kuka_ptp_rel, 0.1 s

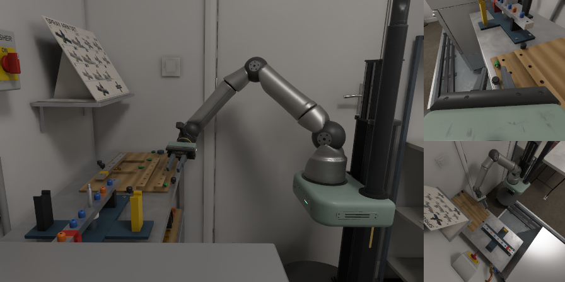R joints 36 46 24 99 56 58 47, 604 25 59, 23 85 -47, 97 -26 0, 29. Torso joints 347. Base. Camera 478 1070 403, -1 -97 -23, -100 1 1

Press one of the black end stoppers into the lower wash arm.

PTP_REL {A1 -0.04, A2 0.70, A3 -0.07, A4 -0.03, A5 0.08, A6 -0.35, A7 -0.63}
